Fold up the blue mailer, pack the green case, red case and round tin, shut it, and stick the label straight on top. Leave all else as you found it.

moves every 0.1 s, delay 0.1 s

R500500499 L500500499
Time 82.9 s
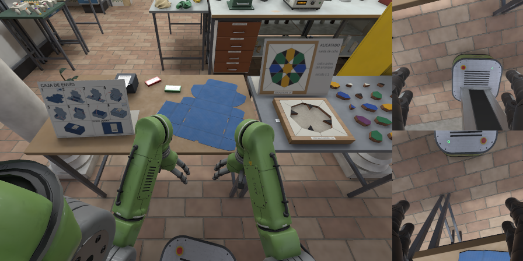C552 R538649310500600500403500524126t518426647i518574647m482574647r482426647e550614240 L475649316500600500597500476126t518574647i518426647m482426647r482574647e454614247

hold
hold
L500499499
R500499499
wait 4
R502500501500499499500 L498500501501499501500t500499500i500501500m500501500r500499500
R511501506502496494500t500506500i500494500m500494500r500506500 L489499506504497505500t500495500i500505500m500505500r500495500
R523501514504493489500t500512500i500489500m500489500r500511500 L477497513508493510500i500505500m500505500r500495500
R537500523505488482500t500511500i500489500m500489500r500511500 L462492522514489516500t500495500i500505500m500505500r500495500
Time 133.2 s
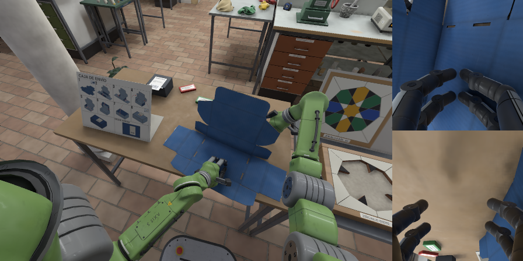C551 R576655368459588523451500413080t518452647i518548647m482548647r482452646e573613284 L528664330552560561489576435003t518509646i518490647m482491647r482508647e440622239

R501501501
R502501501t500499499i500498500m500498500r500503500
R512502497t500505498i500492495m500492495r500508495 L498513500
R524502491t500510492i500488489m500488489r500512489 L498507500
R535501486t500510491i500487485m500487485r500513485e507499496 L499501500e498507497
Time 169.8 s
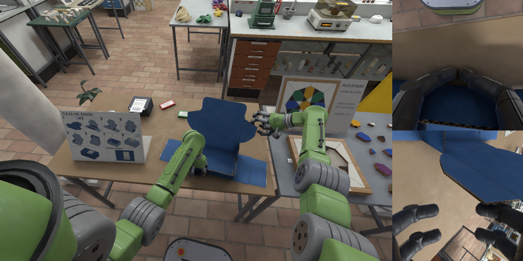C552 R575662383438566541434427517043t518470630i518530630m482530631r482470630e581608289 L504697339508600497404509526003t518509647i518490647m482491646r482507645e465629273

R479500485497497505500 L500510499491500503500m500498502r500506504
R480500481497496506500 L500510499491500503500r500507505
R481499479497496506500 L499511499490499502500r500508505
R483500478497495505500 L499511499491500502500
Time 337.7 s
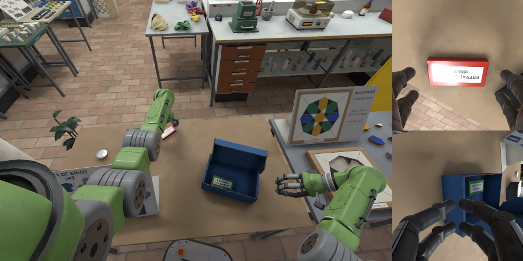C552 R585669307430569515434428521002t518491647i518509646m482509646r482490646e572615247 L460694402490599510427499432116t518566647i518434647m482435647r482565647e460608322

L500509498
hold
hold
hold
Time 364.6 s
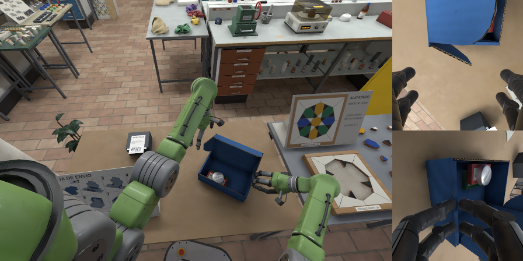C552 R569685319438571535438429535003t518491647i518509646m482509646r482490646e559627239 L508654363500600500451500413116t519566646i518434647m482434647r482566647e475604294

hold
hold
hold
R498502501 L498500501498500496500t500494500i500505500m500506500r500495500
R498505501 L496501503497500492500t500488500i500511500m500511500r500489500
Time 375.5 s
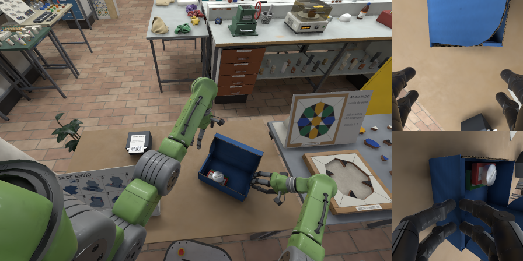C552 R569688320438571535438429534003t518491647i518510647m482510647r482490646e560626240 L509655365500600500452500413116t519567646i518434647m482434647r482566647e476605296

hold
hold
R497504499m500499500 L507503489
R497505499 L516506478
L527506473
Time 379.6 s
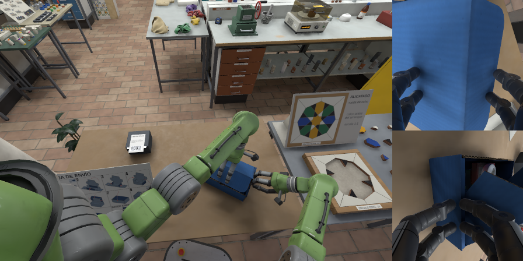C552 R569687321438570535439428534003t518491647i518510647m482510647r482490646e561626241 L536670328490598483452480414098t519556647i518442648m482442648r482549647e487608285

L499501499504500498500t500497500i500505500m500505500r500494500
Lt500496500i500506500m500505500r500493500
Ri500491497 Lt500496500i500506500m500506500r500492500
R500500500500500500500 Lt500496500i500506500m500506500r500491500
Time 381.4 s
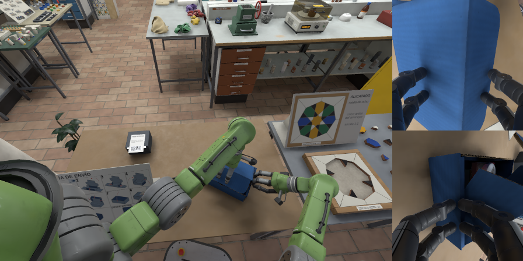C552 R569687321438570535439428534001t518491647i518508646m482509647r482490647e560626241 L535671327497600495452494413077t519546647i518453647m482453647r482541646e480614277

L499503500510500494500t500495500i500506500m500506500r500490500
L499503501510500495500t500494500i500507500m500507500r500489500
Ri500498500 L500504501510500495500t500495500r500490500
Ri500500501 L501504501509500495500t500494499i500507499m500507499r500489499
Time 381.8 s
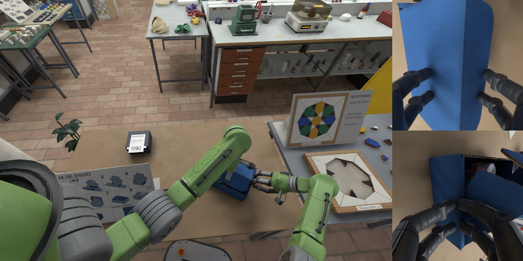C552 R569687321438570535439428534000t518491647i518506645m482510647r482490647e560626241 L535672328505599509451510413064t519539646i518459647m482459647r482534646e475619270

Ri500502501 L501503501508500495500m500506499
R499500500i500502501 L501503503t500497500
Ri500503501 L502504504500500499500r500493499
L502503504
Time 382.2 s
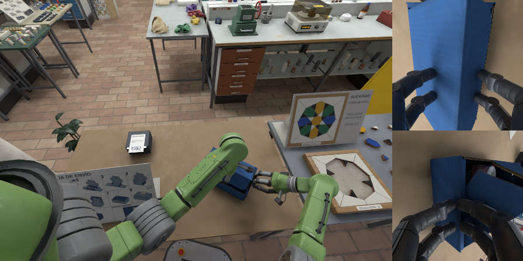C552 R569687321438570535439428534000t518491647i518507646m482510647r482490647e561626241 L536673329510598518452520414055t519534646i518464646m482463646r482531646e473622269

Ri500504501
L500501500500500500500
Ri500504501 Li500501500
Lt500501500i500499500m500500501r500496499
R497501500499502499500m500499500 Lt500502500i500497500m500498500r500498499
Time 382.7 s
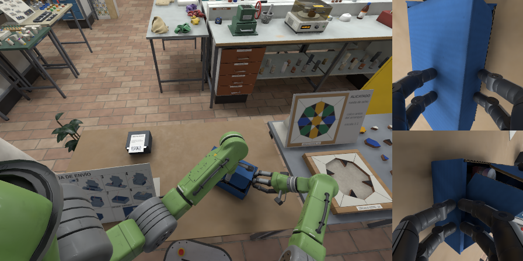C552 R569687321438570535439428534002t518491647i518508646m482510647r482490647e560626241 L536673330509598517452519414054t519534646i518464646m482463646r482531646e473622269

R496501500499505499500i500504502 L500500500t500503500i500496500m500498500
R496504500499505499500m500498499 L500500500502503498500r500498500
R496507500 L499500501506506496500t500498500i500504500m500505500r500493499
R496507500 L499502501507505496500t500497500
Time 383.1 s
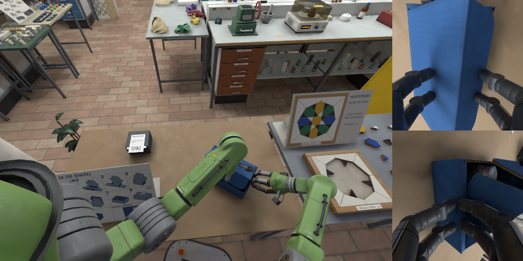C552 R569688322441571538440429537003t518491647i518509646m482513647r482490647e559626239 L536673331512597520449523417059t519537646i518461646m482461646r482532646e471623268

Rm500495499 L500504502505502497500t500494500i500508500m500508500r500489499
Ri500503502m500494499 L501506502503501498500t500500501i500502501m500503501r500505501
Rm500493498 L501505501t500501500m500502500r500506501
Rm500492498 L500503501501500499500t500502500r500506500
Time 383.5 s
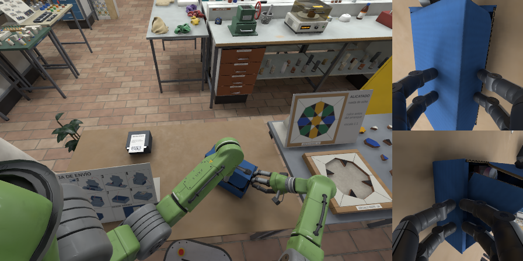C552 R569688322440571538440429537004t518491647i518510647m482513647r482490647e559626240 L536675331515596525448529420055t519536647i518465647m482465647r482534647e469625266

Ri500502502 Lm500501500
Rm500491498 Lt500499500
R499500501500500500500m500490497 L499500501t500498500
Rm500490497 Lr500499500
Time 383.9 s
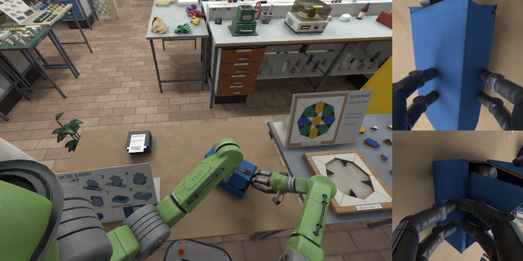C552 R569688322440570539440429537003t518491647i518509647m482512648r482490647e559626240 L536675331516595525449530420056t519537647i518465647m482465647r482537646e469625265

Rm500490497 Lt500497500r500498500
Rm500492497
R499502499i500503501m500492497 Lt500496500
L500501500
R498505498 L501504500502500499500
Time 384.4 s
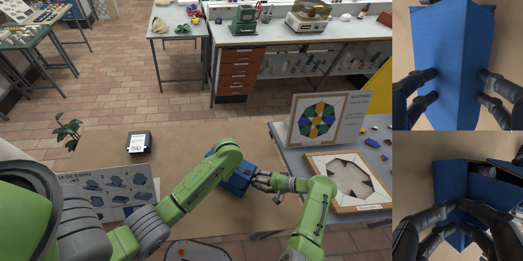C552 R569687322440570539440429537002t518491647i518509647m482509647r482490647e559626239 L536675331516596525449530420056t519536647i518465647m482464647r482536646e469625265

R497508498498500500500 L501507500503500498500
Ri500503500 L500510498505500497500t499496500
L499510497507500495500t500496499
R496507498m500490496 L498510497508500495500i500500499
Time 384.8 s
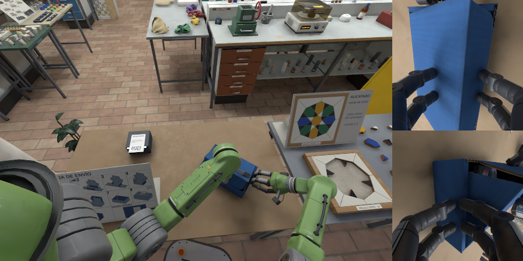C552 R569688322440570539440429537004t518491647i518511647m482511647r482490647e559626240 L536678331520593531450537422055t518536647i518464647m482464647r482536646e465628262

L498509497508499495500t500496499
Ri500501500 L498510497507499496500i500502499m500503500
Rm500490497 L498510496506500496500
Ri500501501m500489497 L498508497504500498500i500505500m500506500
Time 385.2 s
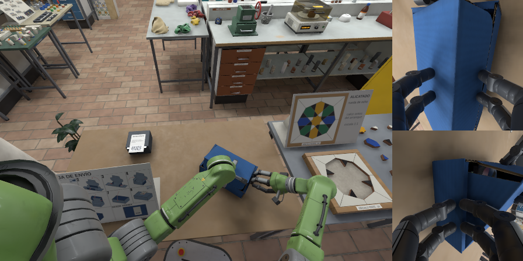C552 R569688322440570539440429537004t518491647i518510646m482511646r482490647e559626240 L536680330526588540453548426058t518534646i518461646m482460647r482536646e460630257

Lt501498501i500506500m500508499
Li500508500m500511499
L499506500500500500500i500509500m500512499
Rm500488496 Li500510500m500513499
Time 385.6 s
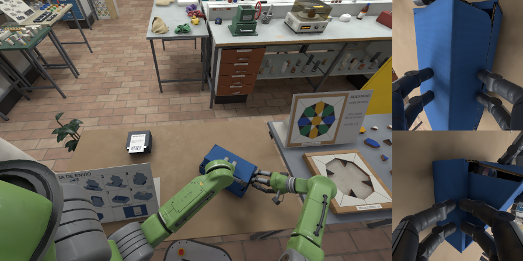C552 R569688322440570539440429537003t518491647i518510647m482511647r482490647e559626240 L536680329527587542453550427059t518534646i518460647m482459647r482536646e459631256

Ri500500501 Li500511499m500514498
Lt500498501i500512499m500515498
L500503501503502499500i500512499m500515498
Ri500501500m500487496 L502500503506505497500i500513499m500516498
L502500503505504497500i500512498m500515498
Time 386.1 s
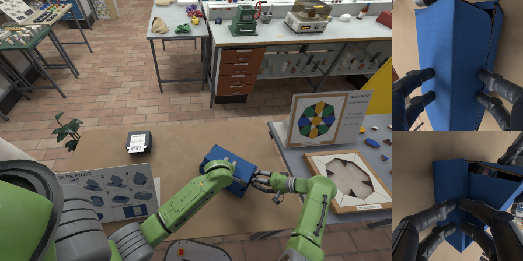C552 R569688322440570539441429537003t518491647i518509647m482511647r482490647e559626240 L536679330529585544452553430056t518536647i518463647m482464646r482536647e457631255

L502500503503501498500
Lt500496499m500507499r500498500
Ri500500499m500487496 L501500502501500499500i500503499m500505499r500497500
Ri500500499m500486496 L500502501502500499500i500502500m500503499
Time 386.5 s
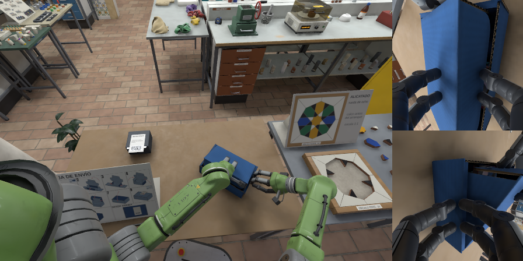C552 R569688322440570539440429537003t518491647i518510647m482510647r482490647e559626239 L537679331532583546452556433050t518536647i518470646m482471646r482537647e456632254

Ri500499500 L499504499502500498500t500496499i500501500m500502500
Ri500500501 L499506499502500499500t500496499i500499501m500501500r500497500
L499506499501500499500i500499500m500499500r500497500
Li500498500
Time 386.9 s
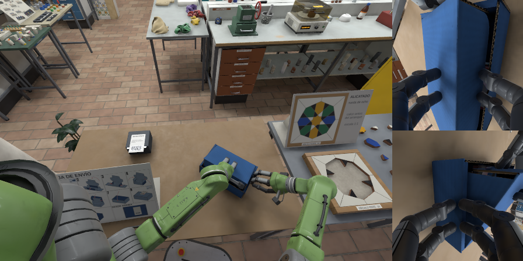C552 R569688322440570539440429537003t518491647i518509647m482510647r482490647e559626239 L537680330534581548453559434050t518535647i518469646m482470646r482536647e455632253

Rm500487495 Li500498500m500499500r500497500
L500501501m500499500
Li500498501m500499501
Lm500498501
L499499500495500504500i500498501
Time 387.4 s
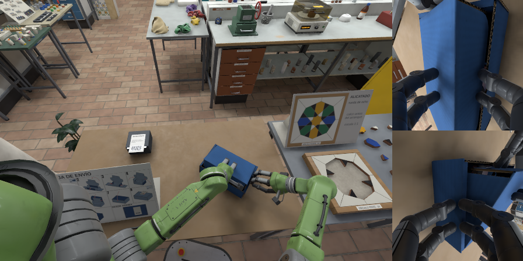C552 R569687322440570539440429537002t518491647i518509647m482510647r482490647e559626239 L536681330534581548453559434052t518534646i518465647m482466646r482535647e454632253

L498497499489499508500t500499500
Ri500500499m500487494 L497496498486499510500
L496497496485500510500m500501500
Rm500486494 L496498495484500511500t500501500i500502499m500502500r500501500
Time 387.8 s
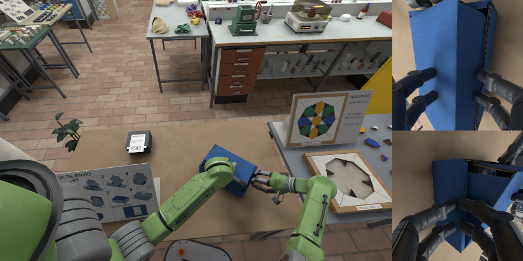C552 R569688322440570539441429537002t518491647i518509646m482510647r482490647e559626239 L535680328523591534447541425055t518533646i518462647m482462647r482533647e461629258

L495500494483500511500t500502500i500504499r500502500
Ri500500501 L496501495483500511500i500504499m500504499
L497503496484500511500i500504499
Rm500485495 L498504497484500511500m500504499
